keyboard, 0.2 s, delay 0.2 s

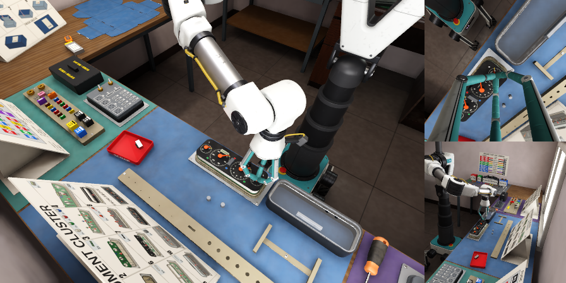R 134 617 353, 0 100 0, -46 0 -89, 0, tips 0 -5 199, 6 3 200, -4 4 199. Base. Camera 684, 0 79 62, 100 0 0

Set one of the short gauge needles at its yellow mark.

> f4
